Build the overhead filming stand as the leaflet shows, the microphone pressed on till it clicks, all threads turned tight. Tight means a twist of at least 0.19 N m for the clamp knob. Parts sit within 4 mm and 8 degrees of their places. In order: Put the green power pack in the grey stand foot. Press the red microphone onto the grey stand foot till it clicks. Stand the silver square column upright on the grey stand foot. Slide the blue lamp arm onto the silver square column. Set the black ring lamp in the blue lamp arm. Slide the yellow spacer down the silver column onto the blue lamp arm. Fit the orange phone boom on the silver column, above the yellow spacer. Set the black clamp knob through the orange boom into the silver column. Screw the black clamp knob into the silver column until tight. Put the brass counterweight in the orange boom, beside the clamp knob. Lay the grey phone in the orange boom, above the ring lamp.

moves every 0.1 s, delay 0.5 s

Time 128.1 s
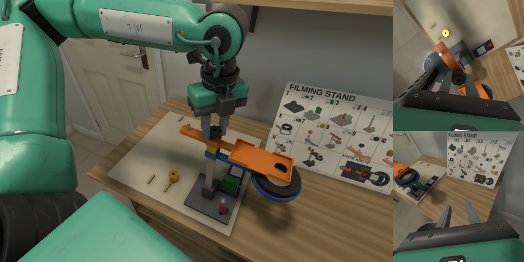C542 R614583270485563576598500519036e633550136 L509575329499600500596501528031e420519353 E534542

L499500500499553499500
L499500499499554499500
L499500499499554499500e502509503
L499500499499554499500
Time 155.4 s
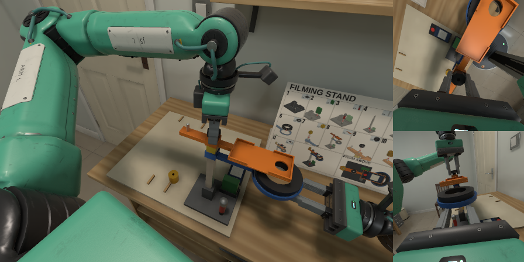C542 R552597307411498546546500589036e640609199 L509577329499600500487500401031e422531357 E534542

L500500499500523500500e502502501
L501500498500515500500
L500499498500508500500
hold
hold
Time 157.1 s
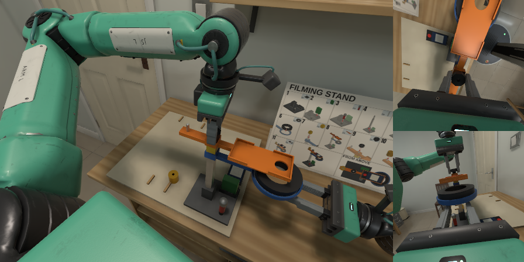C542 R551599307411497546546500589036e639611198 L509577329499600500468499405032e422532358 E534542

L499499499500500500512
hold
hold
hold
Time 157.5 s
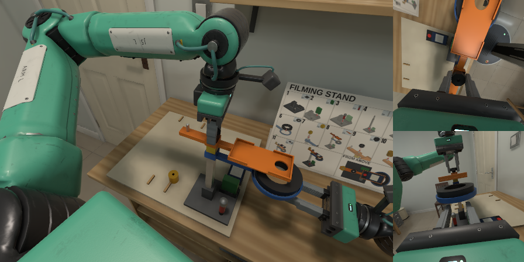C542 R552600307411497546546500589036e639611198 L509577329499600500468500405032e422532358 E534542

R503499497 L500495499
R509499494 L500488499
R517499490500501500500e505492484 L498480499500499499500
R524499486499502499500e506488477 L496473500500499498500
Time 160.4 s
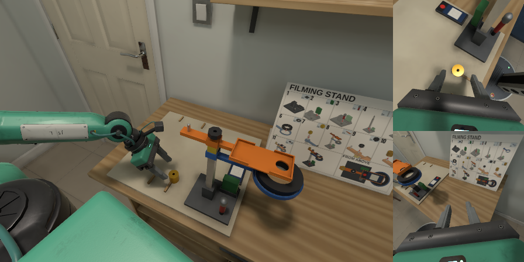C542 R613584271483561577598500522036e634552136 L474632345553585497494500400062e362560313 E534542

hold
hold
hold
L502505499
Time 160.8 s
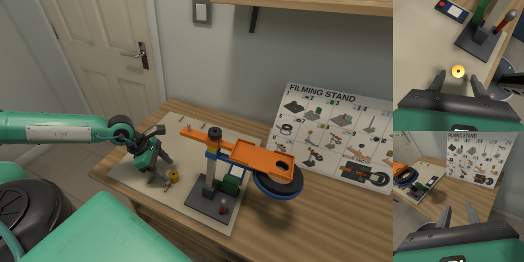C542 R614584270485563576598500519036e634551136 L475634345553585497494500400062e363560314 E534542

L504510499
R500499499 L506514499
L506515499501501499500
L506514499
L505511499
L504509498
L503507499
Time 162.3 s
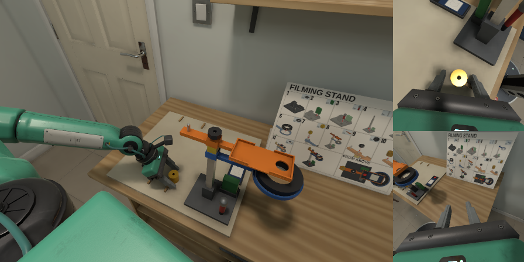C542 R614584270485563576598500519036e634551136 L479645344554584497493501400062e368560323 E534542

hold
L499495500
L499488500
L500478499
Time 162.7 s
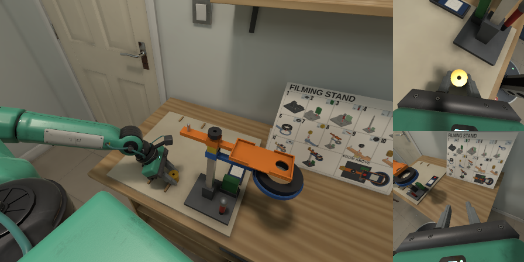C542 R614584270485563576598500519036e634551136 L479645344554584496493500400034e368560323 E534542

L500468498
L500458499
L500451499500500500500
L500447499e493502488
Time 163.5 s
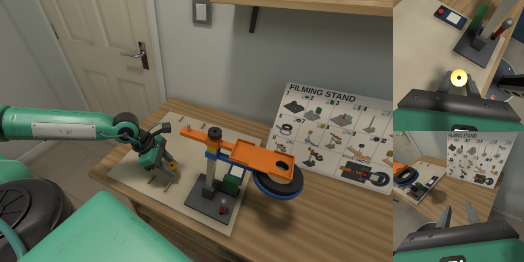C542 R614584270485563576598500519036e634551136 L479629345554584497493500400034e365559318 E534542

L500446499500500500500
L501445499
L501445499
L501445500
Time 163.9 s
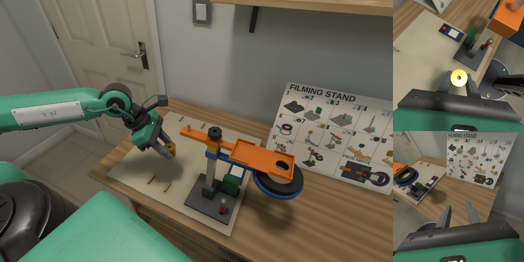C542 R614583270485563576598500519036e634551136 L479606345554584497494500400034e363560314 E534542

L502446499500499500500
L504447497
L507446495
L514460491
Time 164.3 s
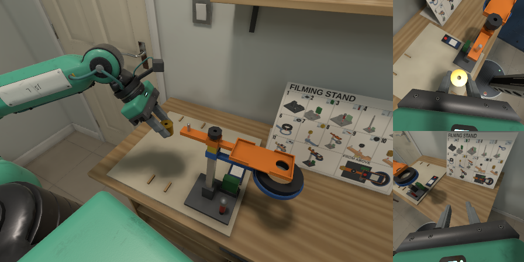C542 R614583270485563576598500519036e634551136 L480583345554584497494500400034e364559317 E534542

L524487485e519483519
L528510483500500500500
L524522485
L517526488
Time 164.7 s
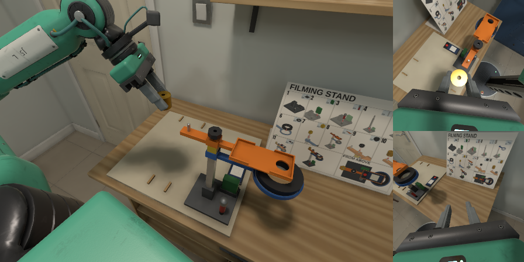C542 R614583270485563576598500519036e634551136 L481561344553584497495500400034e369556325 E534542

L510524492
L505519496
L502514498
L500509498
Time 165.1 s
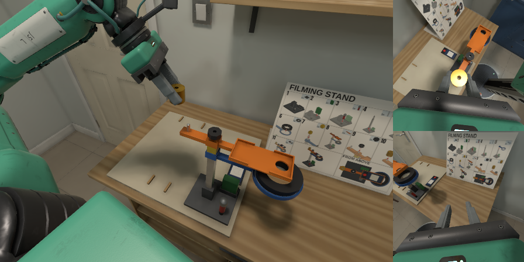C542 R614584270485563576598500519036e633551136 L491557339553585497495500400034e377550333 E534542

hold
hold
hold
hold
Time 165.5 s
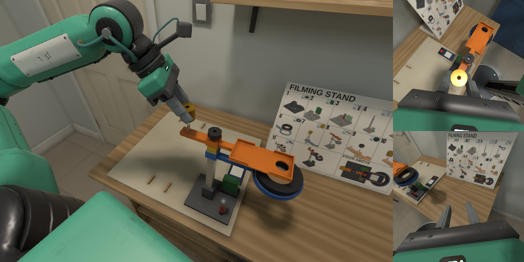C542 R614584270485563576598500519036e633551136 L495567336553585497495500400034e378550335 E534542

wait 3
L500499500
L500500500
L499504499
L499507499
L499508499
L499508499
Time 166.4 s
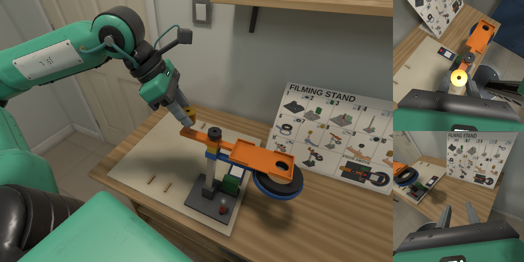C542 R614584270485563576598500519036e633551136 L495569336553585497495500400034e378551334 E534542

L499509499
L499508499
L499507499
L499506499
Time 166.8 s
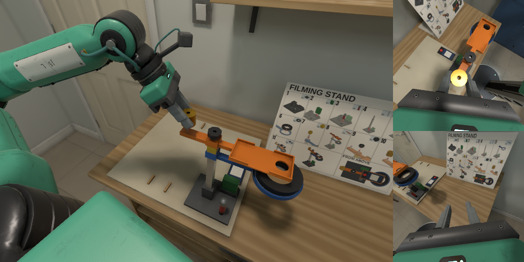C542 R614584270485563576598500519036e633551136 L495571336553585497495500400034e377552334 E534542

L499503499
L499500499
hold
hold
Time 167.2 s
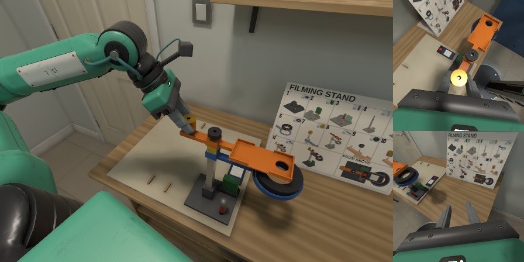C542 R614584270485563576598500519036e633551136 L495575336553585497495500400034e377553333 E534542

L499500499501500500514
hold
L500500499500500500500
L500499499
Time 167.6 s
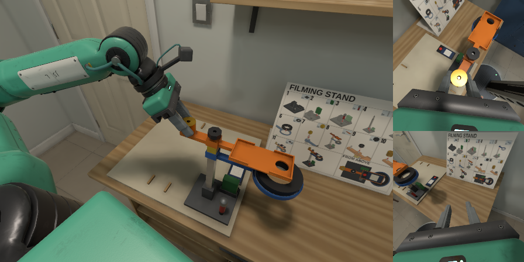C542 R614584270485563576598500519036e633551136 L495577336553585497495500400034e376553333 E534542

L498495499
L495488500
L491479501
L489471502500501500500
L492472507500505501537
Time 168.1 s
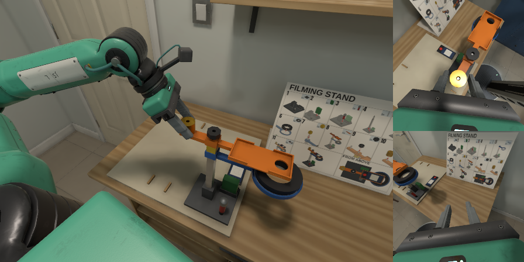C542 R614584270485563576598500519036e634551136 L495577336553585498495501400048e376553333 E534542

L500479517500510503500
L508489526500514504500
L514499531501517505500e526487523
L517504531502518505500
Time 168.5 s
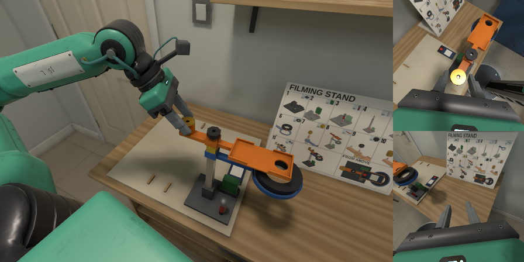C542 R614584270485563576598500519036e633551136 L494572337553585498495501400048e375553332 E534542

L518505530502518505500
L517508527502518505500
L517511523503518504500
L517513518503518504500
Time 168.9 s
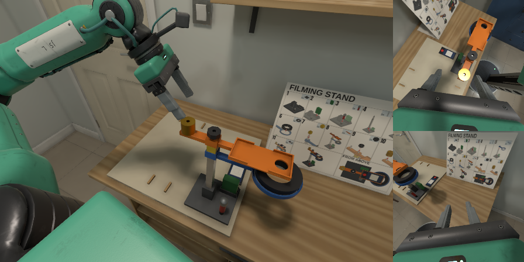C542 R614584270485563576598500519036e634551136 L493564344550586491482500402085e380550337 E534542

L516515515504518505500
L516517511504518505500
L516519507504518504500e527497513
L516521504504518503500
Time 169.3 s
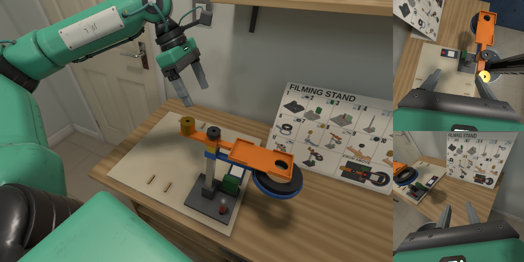C542 R614584270485563576598500519036e633551135 L500566356539590480456499410085e393546347 E534542

L515521501505518503500
L515523499505519503500
L515524498506518503500
L516525497506518503500
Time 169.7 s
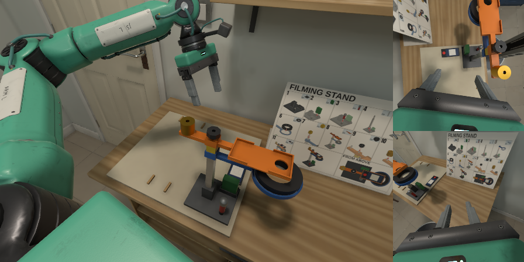C542 R614584270485563576598500519036e633551135 L507573363527593475434499425085e406545354 E534542

L516524497505518502500
L516524497505518502500
L515524497506518501500
L516524497506518501500e523503505
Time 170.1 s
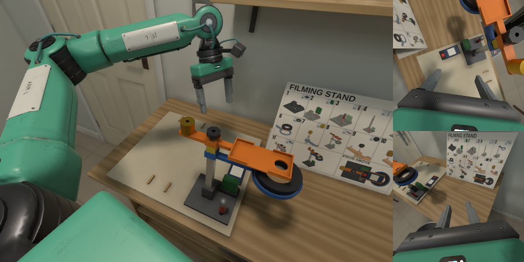C542 R614584270485563576598500519036e633551135 L514582365515596475416499446085e416545359 E534542

L516523498506518500500
L516523498506518500500
L516524498506518500500
L517524498506518499500
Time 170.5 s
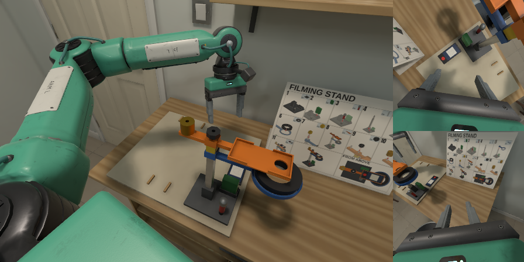C542 R614584270485563576598500519036e633551135 L521593364505598480405499470085e426548363 E534542

L517524498506518499500
L516525497506518499500
L513525496505516499500
L509526495504513498500
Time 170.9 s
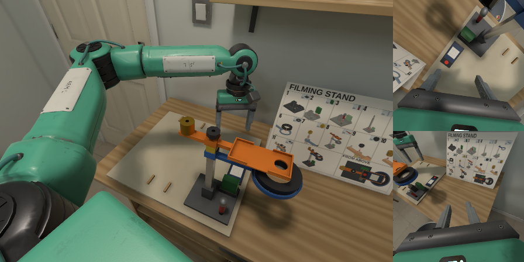C542 R614584270485563576598500519036e633551135 L528604363500599488400499497085e436550365 E534542

L504528494503509498500
L500529493502507499500
L497527493501505500500e503510500
L497523493
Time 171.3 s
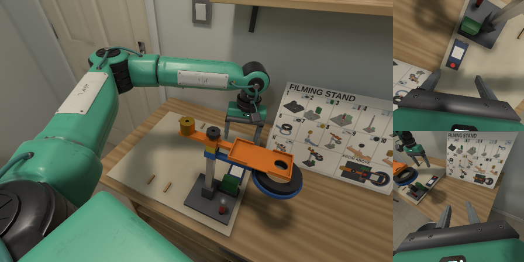C542 R614584270485563576598500519036e633551135 L536614362498600497403499523085e444554366 E534542

L497517495500501500500
L497509497
hold
L499500499
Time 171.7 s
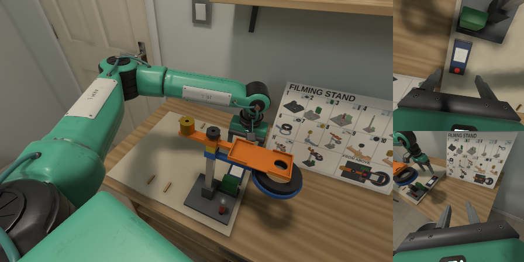C542 R614584270485563576598500519036e633551135 L539626360499600501408499538085e447559366 E534542

hold
hold
hold
hold
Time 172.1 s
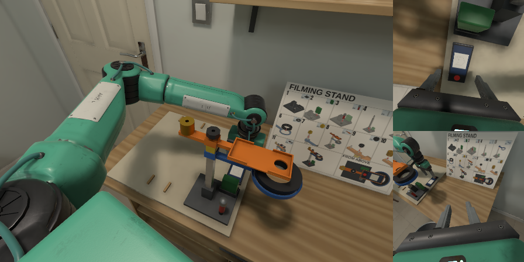C542 R614584270485563576598500519036e633551135 L538634358499600501409498541085e447562366 E534542

hold
hold
hold
L498499501
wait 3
L499505500499501499500
L499512500
L498516500499500500500
L498517499
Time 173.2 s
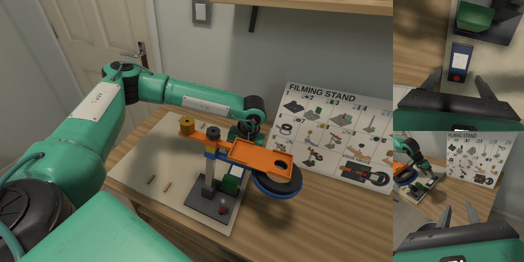C542 R614584270485563576598500519036e633551135 L538634358499600501409498541085e447562366 E534542

L498516499
L499514500
L499511500
L499508499
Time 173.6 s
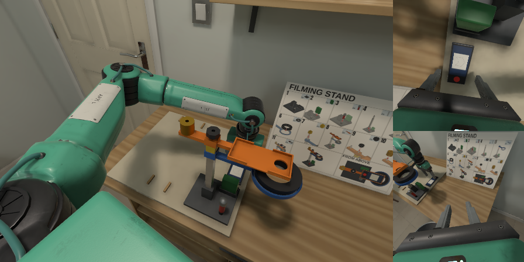C542 R614584270485563576598500519036e633551135 L538637358500600501409500541085e447564366 E534542

L499504499
hold
hold
L499499500500500500460
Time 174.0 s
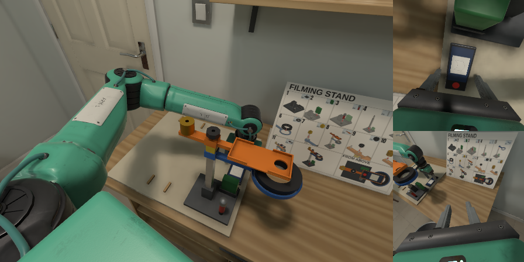C542 R614584270485563576598500519036e633551135 L537644358499600500409499541085e447567365 E534542

L499499500500500500460
L499499500500500500460
L499499500500500500460
L499499500500500500490
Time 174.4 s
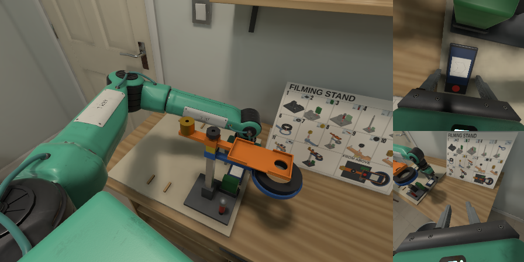C542 R614584270485563576598500519036e633551135 L537646358499600500409499541085e448568365 E534542

L499499500500500500490
L499495500500500500490
L499488500
L499478500
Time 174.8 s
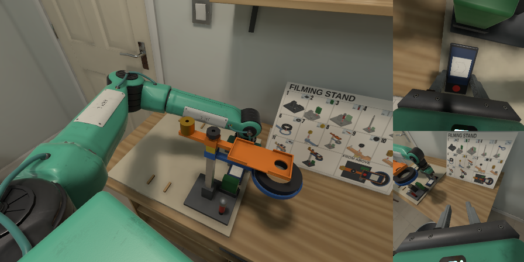C542 R614584270485563576598500519036e633551135 L537646358499600500409499541058e448568365 E534542

L500469501
L502461504
L503454507e501477501
L503449508500499500500e501475500
L502446506500497500500e500475500
Re502503502 L500446502500496500500e500476499
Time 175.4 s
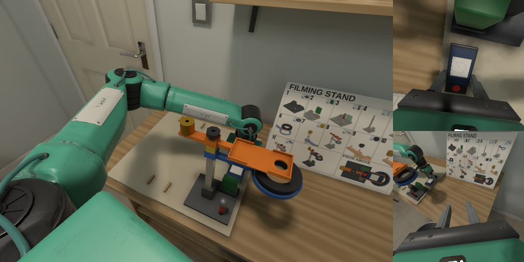C542 R614584270485563576598500519036e633551135 L537642358499600500409499541058e447566365 E534542

L499446501500495500500e502474498
L499447498500493500500
L499445495500491500500
L497450491500488500500
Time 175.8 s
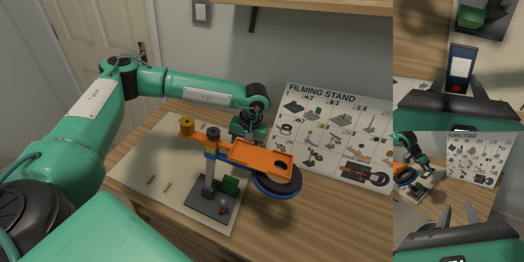C542 R614584270485563576598500519036e633551135 L539623361499600500409499541058e447557366 E534542

L496457486500484499500
L496465483499482499500
L496473481499482499500
L496480480499482499500
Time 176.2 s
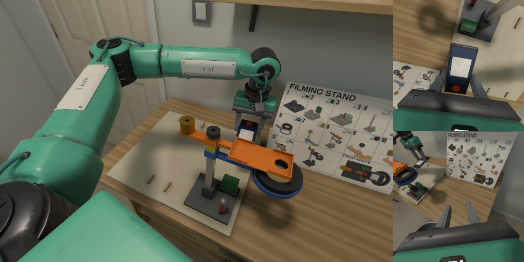C542 R614583270485563576598500519036e633552135 L539600362499600500406500533058e447546365 E534542

L495484480500481499500e499486497
L495487480500481499500
L495488480499481499500
L495490480499482499500
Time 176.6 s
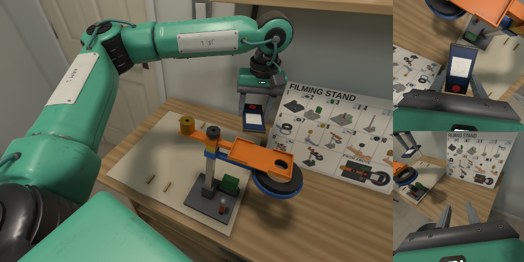C542 R614583270485563576598500519036e633552135 L539582357500600500401500512058e446538364 E534542

L495491480500482499500
L495492480500482499500
L495493480500482499500
L495495480500481499500
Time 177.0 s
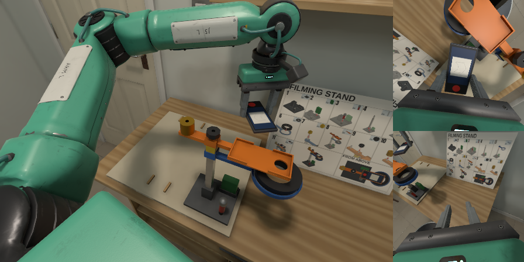C542 R614584270485563576598500519036e633552135 L537575348502600500401502484058e445533363 E534542

L495496480500481499500
L495497479500482499500e501488496
L495498480500482499500
L495499481500482498500
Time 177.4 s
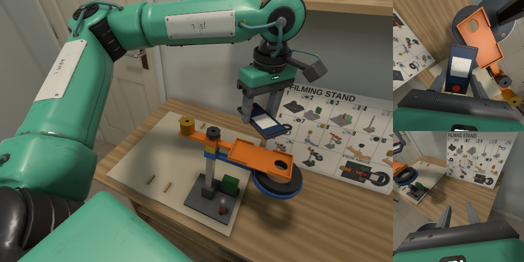C542 R614584270485563576598500519036e633552135 L536571340503600500409503459058e445529361 E534542

L495500480500482499500
L495500481500483499500
L496500483500484499500
L496503486500487499500
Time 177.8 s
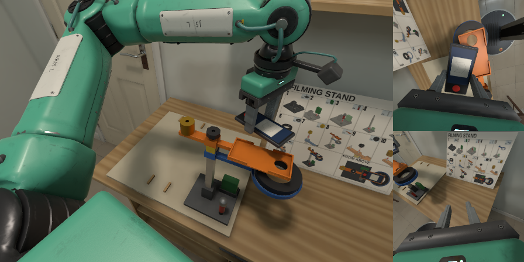C542 R614584270485563576598500519036e633552135 L535570331504600502424505436058e445525360 E534542

L496508490501490500500
L497512493500493500500
L498511496
L498508498
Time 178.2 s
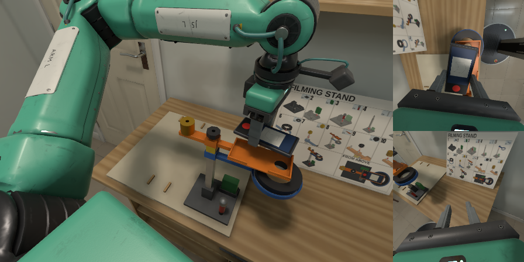C542 R614584270485563576598500519036e633552135 L534570323505600504443506418058e446521359 E534542

hold
hold
hold
hold
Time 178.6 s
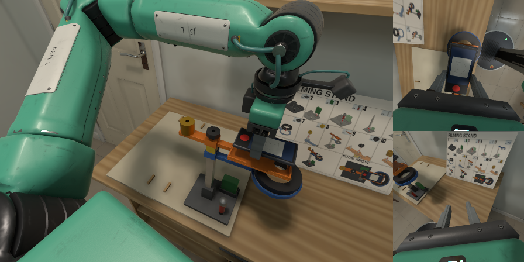C542 R614584270485563576598500519036e633552136 L533573319505600505457507410058e447520359 E534542

hold
hold
hold
L498501501501499499500
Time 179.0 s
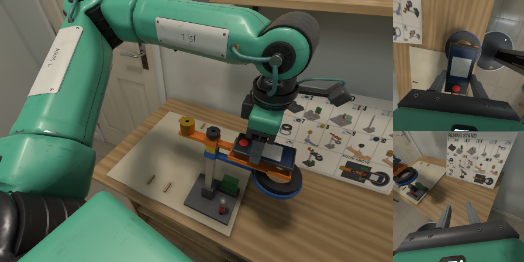C542 R614584270485563576598500519036e633552135 L533576318505600505457507410058e447521359 E534542

L498504501502498498500
L498506500
L498507499e500501500
L496505499
L494501498
L495501498499500501500
L497503499498500503500
